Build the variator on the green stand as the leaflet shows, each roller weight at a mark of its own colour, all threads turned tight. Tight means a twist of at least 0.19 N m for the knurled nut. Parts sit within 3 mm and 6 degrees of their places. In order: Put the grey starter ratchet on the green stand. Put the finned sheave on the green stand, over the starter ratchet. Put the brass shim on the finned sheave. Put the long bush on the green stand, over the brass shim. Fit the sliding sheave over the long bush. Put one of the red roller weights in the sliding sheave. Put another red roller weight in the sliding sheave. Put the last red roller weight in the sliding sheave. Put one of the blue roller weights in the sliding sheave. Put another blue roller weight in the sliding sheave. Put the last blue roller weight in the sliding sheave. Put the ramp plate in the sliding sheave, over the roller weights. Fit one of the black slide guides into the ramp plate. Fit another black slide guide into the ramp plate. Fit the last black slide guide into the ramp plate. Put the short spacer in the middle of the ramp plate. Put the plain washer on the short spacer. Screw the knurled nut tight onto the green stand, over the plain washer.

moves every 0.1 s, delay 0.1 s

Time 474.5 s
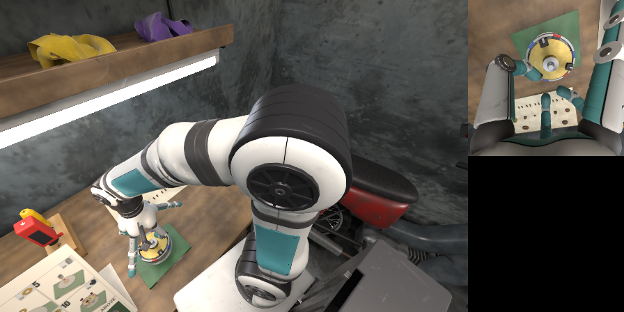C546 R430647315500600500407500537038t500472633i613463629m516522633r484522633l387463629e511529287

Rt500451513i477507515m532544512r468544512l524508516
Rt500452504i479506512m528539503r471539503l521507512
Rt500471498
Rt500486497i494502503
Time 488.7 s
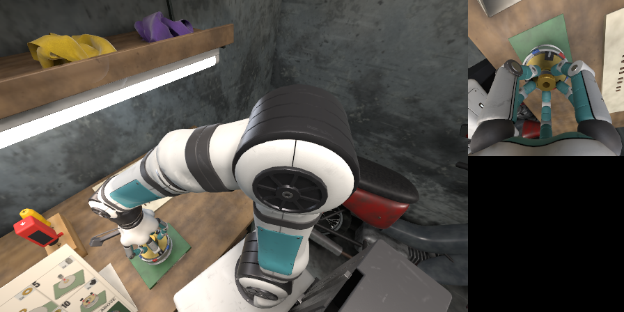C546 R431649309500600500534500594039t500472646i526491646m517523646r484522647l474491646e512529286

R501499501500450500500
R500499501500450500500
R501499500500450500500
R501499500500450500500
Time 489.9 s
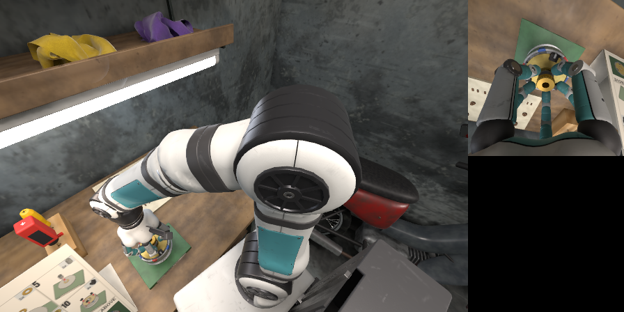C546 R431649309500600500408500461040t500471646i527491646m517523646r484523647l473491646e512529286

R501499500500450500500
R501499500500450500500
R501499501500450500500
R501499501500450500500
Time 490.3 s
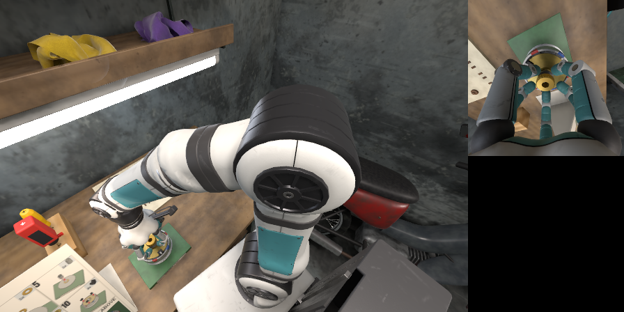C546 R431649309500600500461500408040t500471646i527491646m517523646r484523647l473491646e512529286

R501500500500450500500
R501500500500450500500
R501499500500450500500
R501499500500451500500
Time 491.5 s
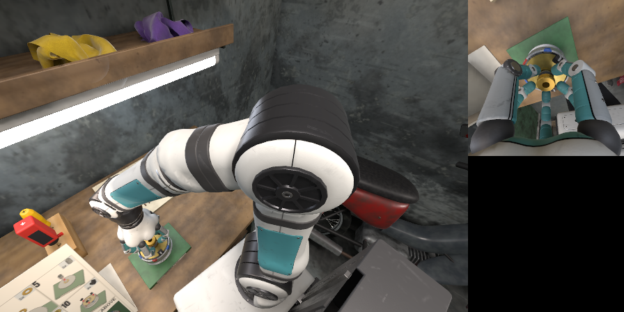C546 R431649309500600500586500450040t500472646i527491646m517523646r484523647l473491646e512529286

R501499500500501500500t500504500i491503500m494493500r503496500l504501500
R501499500500502500500t500504500i496502500m497497500r503496500l504501500
R501500500500506500500t500499500i500500499m497497500r503496500l504501500
R501500500500523500500i501500499m501501500l504502500
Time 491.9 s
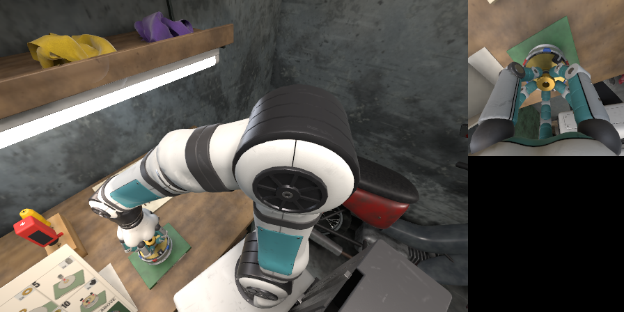C546 R431649309500600500585500447030t500477647i522493647m513518647r487518647l478493647e512529286

R501500500500541500500t500503499i494502498m497496498r502496498l503501498
R501500501500549501500t500508496i487505495m493491494r506491494l509503495
R501499501500550501500t500513494i482506491m489486491r509486490l515504491
R501499501500550500500i483506491l516504491
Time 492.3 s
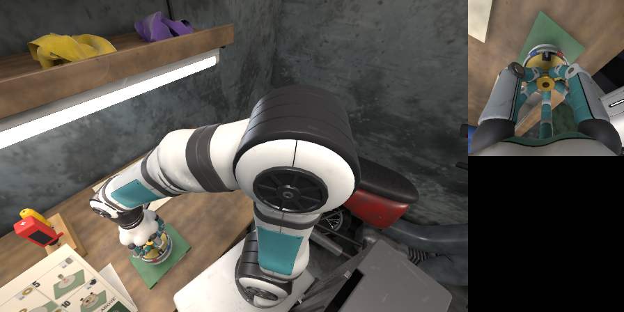C546 R431649309500600500538500408027t500477646i521493646m512517646r488517646l479494646e512529286

R501499500500550500500m491487492
R501499500500550500500
R501499501500550500500
R501498500500550500500
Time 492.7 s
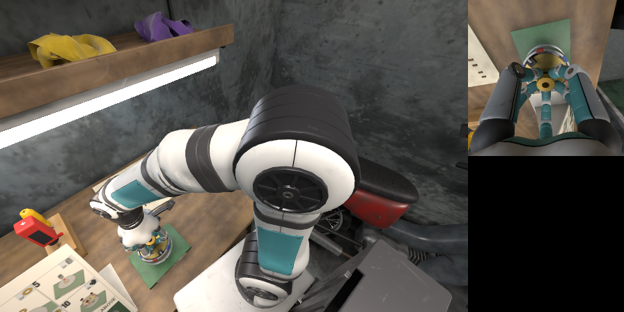C546 R431650309500600500463500407026t500478646i520493646m512517646r488517646l479495646e512529286

R501498500500550500500
R501499500500550500500
R502499500500550501500
R502498500500550501500
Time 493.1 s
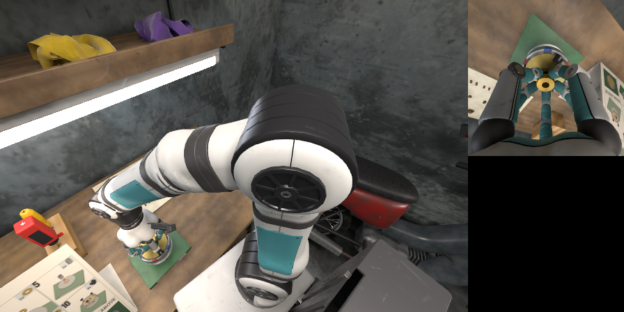C546 R431650309500600500409500459026t500478646i520493646m512517646r488517646l479495646e511529286

R502498500500550500500
R501499500500550500500
R502499500500550500500
R502498500500550500500
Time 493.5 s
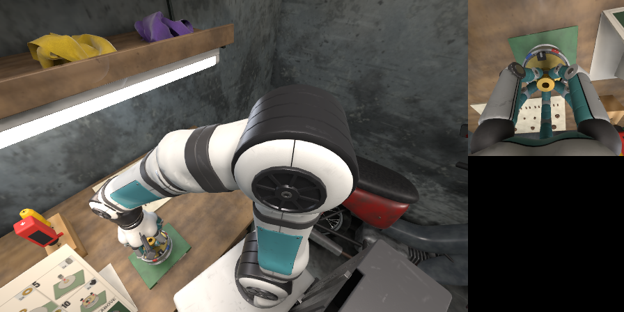C546 R431650309500600501406500534026t500478646i520493646m512517646r488517646l479495646e511529286

R502498500500550500500
R502499500500550501500
R502499499500550501500
R501498499500551500500i483506491m490488492l515502492
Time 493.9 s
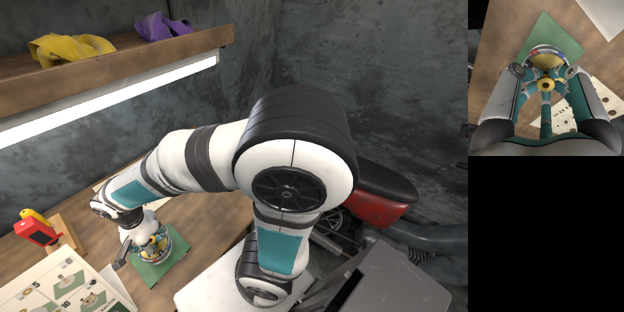C546 R431650309500600500456500590026t500478646i520493646m512517646r488517646l479495646e512529286

R501498499500551500500
R501499499500552500500
R501498499500552500500
R501498500500552500500
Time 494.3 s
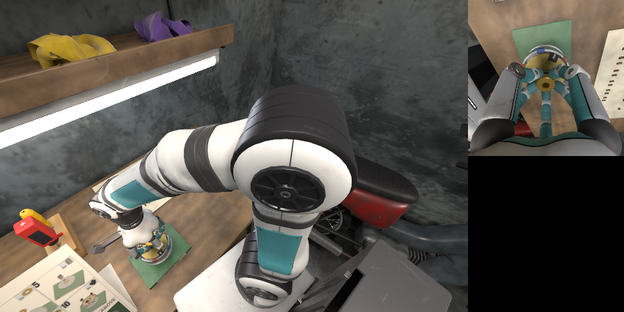C546 R431650309501600500542500591026t500478646i520494646m511517646r488517646l479495646e511529286

R501499499500553500500
R501498499500553501500
R501498499500552501500
R501498499500552500500
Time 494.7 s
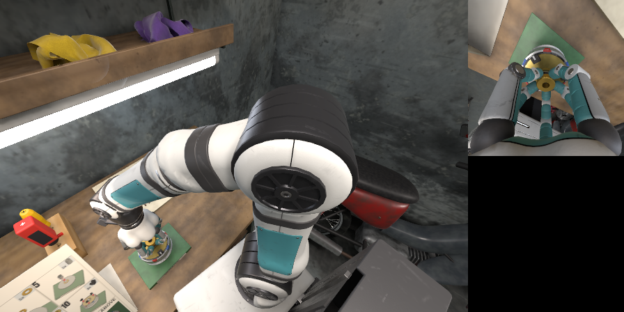C546 R431650309500600500591500541026t500478646i520494646m511517646r488517646l479495646e511529286

R501498500500540500500
R501498500500519500500
hold
Rt499510496i484504492m492489494r508488493l513503494
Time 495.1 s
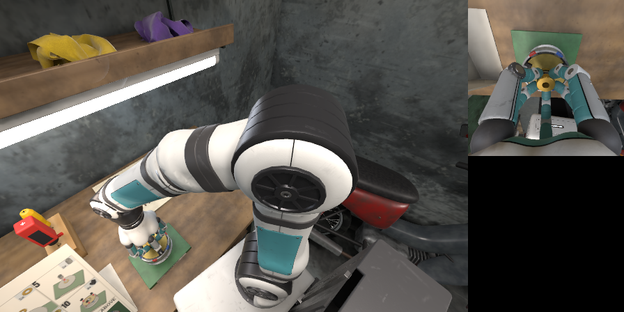C546 R431650309500600500600500496026t500478646i520494646m511517646r488517646l479495646e511529286

Rt499508496i487504493m494491495r506490494l511502495
Rt500504499i493502497m497495498r503495498l506501498
Rt500500499i500501500m500500499r501500500l501500500
R501499499500498500500i501500500m500500499r500501500l500500499
Rt500499499m500500499l500500499
R501499500500487500500i500499499m500500499r499500499l499500499
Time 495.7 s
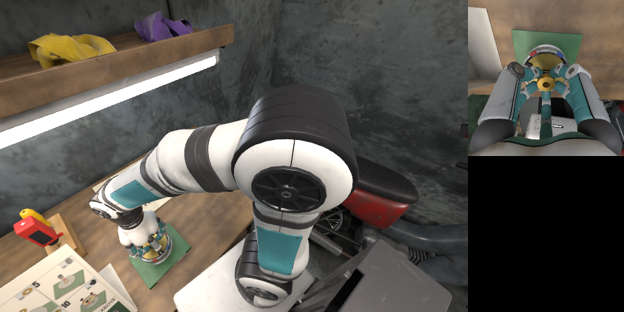C546 R431650309500600500600500498030t500477646i522494647m513519646r487519647l478494646e511529286

R501499500500467500500t500499500i500499499r499501499l499499500
R501499500499454500500t500496500i503498499m502503500r497503499l496499500
R501499501499450500500t500497500r498503500
R501499501500450500500m502502500
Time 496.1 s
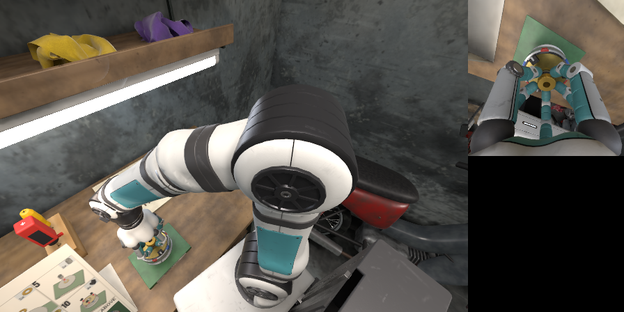C546 R431650309500600500588500548034t500474646i524492646m513521646r486520646l476494646e511529286

R501500500500450500500i502499500m502502500l499499500
R501500500500450500500t500499501i502499501r499502501l499498501
R501499500500450500500
R501499500500450500500m501500501l499499501
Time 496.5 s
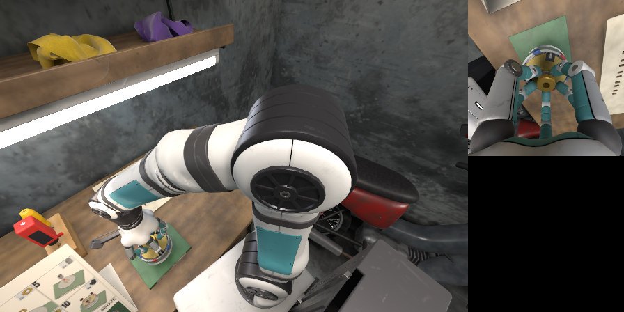C546 R431650309501600500529500596038t500473646i526491646m516523646r484522646l474492646e511529286

R501499501500450500500t500499500
R501500501499450500500r499500500
R501500500499450500500
R501499500500450500500
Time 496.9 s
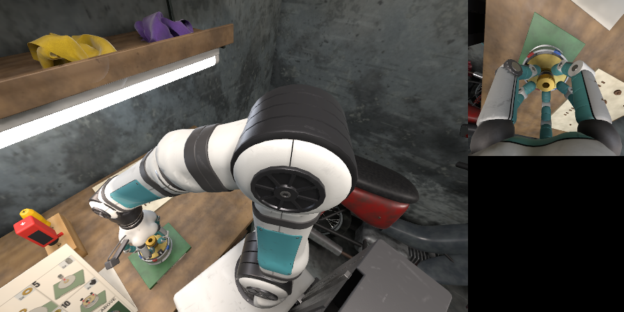C546 R431650309500600500446500584040t500471646i527491647m516523647r483523647l473492647e511529286

R501499500500450500500
R501499500500450500500
R501499501500450500500
R501499501500450500500
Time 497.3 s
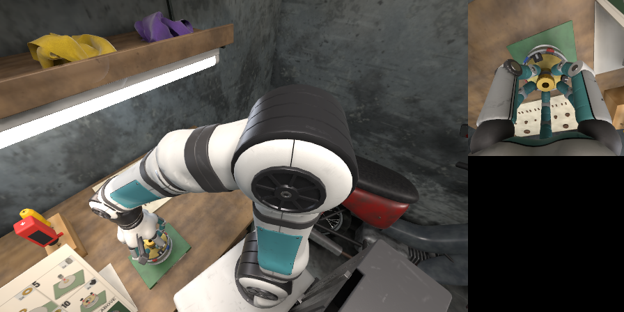C546 R431650309500600500405500532040t500471646i527491647m516523647r483523647l473492647e511529286

R501500500500450500500
R501500500500450500500
R501499500500450500500
R501499500500450500500
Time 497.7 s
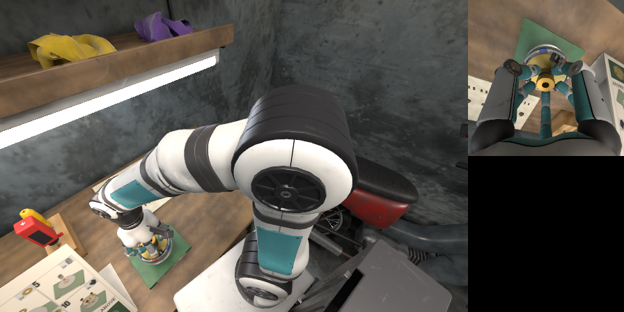C546 R431650309500600500410500456040t500471646i527491647m516523647r483523647l473492647e511529286

R501499500500450500500
R501499500500450500500
R501499501500450500500
R501500501500450500500
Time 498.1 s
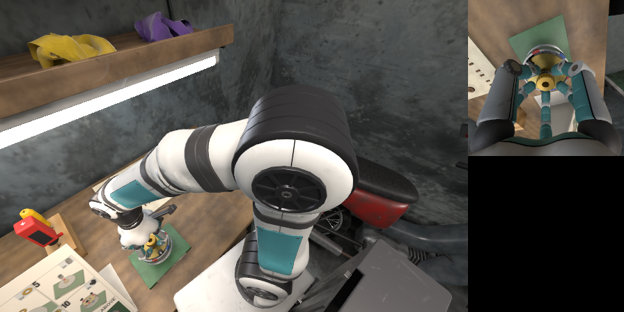C546 R431650309500600500466500406040t500471646i527491647m516523647r483523647l473492647e511529286

R501500500500450500500
R502499500500450500500
R502499500500450500500
R501499500500450500500
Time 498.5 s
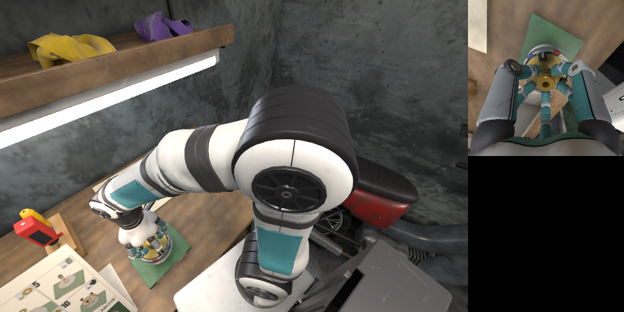C546 R431650309500600500541500409040t500471646i527491647m516523647r483523647l473492647e511529286

R501499500499450500500
R501499501499463500500
R501500501500484501500
hold
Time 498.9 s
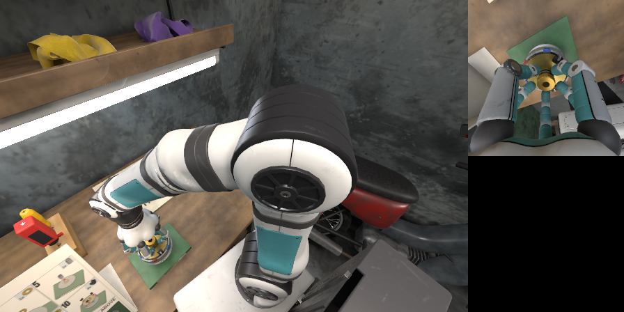C546 R431650309500600500586500450040t500471646i527491647m516523647r483523647l473492647e511529286

R501499500500500500500
hold
Rm500499500r501500500l501500500
Rt500504500i496501500m498496500r503497500l504501500
R501500500500501500500t500505500i495502500m497495500r503496500l505501500
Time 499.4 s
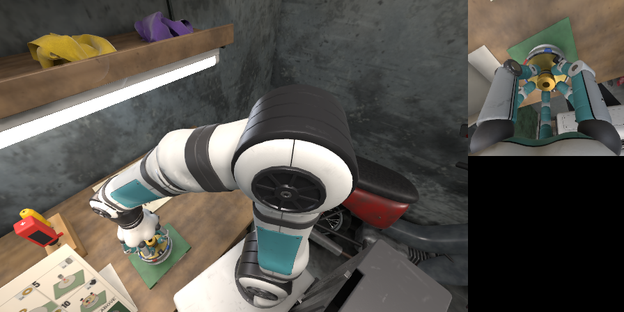C546 R431650309500600500587500450040t500471646i527491647m516523647r483523647l473492647e511529286

R501500500500502500500m496495500r503496500l505502500
Rt500505500i495502500m496495500r503495500l505502500
R501499501500502500500t500505500i495502500m499498499r503496500l505502500
R501499500500503500500t500501499i499500499m498498498r501499499l502500499
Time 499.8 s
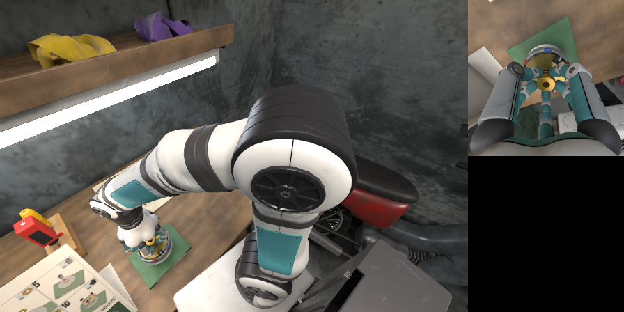C546 R431650309500600500586500449030t500476647i523493647m514519648r486519647l478493647e511529286

R501499500500515500500t500504497i493502496m494492495r505494495l508502495
R501500500500534500500t500507496i488504493m490488493r507489493l513503493
R501499500500546500500t500508496r506490494l512503494
R501498501500550501500t500508496i487506493m490488493r507490494l513504493
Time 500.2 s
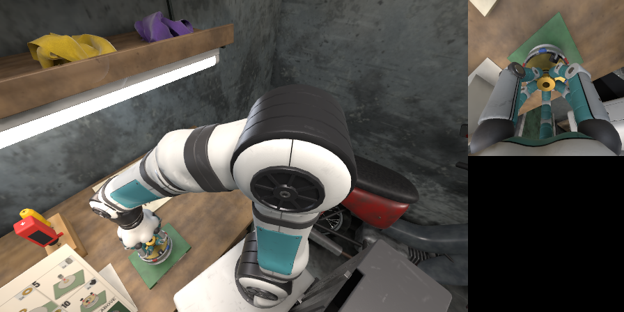C546 R431650309500600500569500428027t500478646i521492646m513517647r488517646l480494646e511529286

R501499501500551501500t500510495i486506492m490487492r508489493l514505492
R501498500500550500500t500511495i485507492m489486491r509487492l516505491
R501498500500550500500
R501498500500550500500
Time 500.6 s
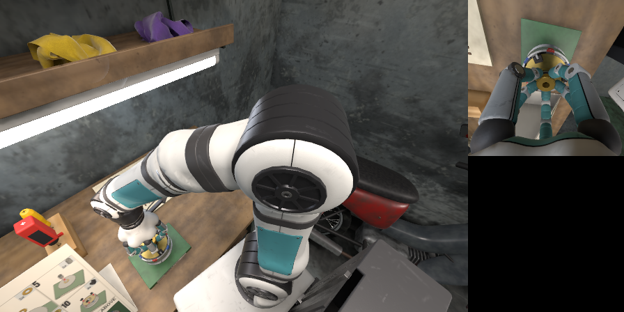C546 R431650309500600500499500400026t500478646i521493646m513517647r488517646l480494646e511529286

R502498500500550500500r509488492
R501498500500550500500
R501498500500550500500
R502498500500550500500
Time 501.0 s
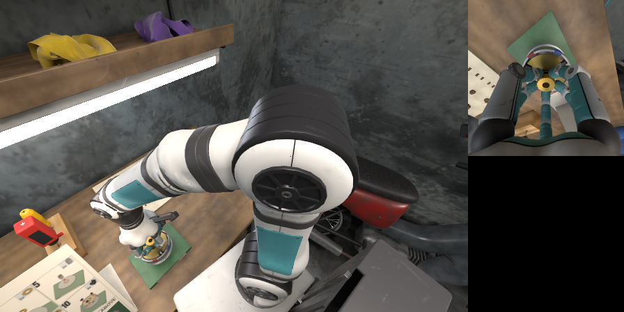C546 R431650309500600500430500429026t500478646i521493646m513517647r487517646l480494646e511529286

R502498500500550500500
R501498500500550500500
R501498500500550500500
R501498499500550500500
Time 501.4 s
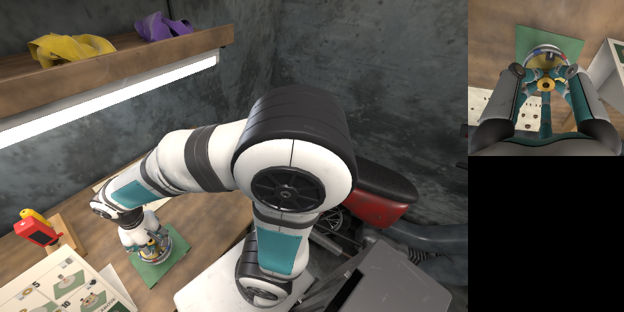C546 R431650309500600500400500498026t500478646i521493646m513517647r487517646l480494646e511529286

R501498499500550501500
R501498500500550501500
R501498500500550500500
R501498499500550500500
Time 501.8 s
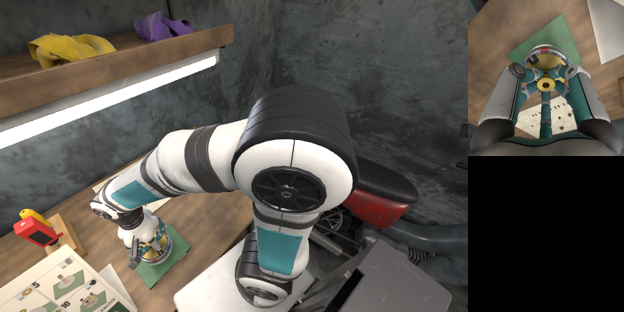C546 R431650309500600500427500568026t500478646i520493646m513517647r487517646l480494646e511529286

R501498499500550500500
R501498500500551500500
R501498500500552501500
R501498500500552501500
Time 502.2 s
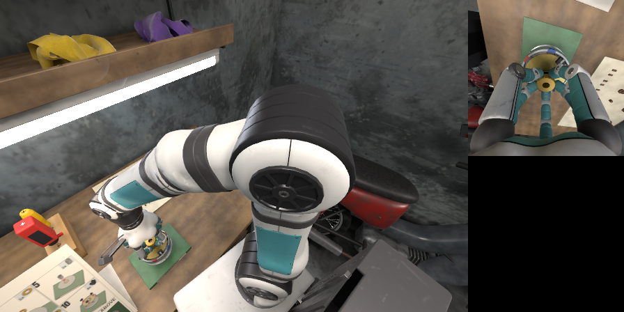C546 R431650309501600500495500600026t500479646i520493646m513517647r487517646l480494646e511529286

R501498500500552500500
R501498500500553500500
R501498500500553500500
R501498500500552500500
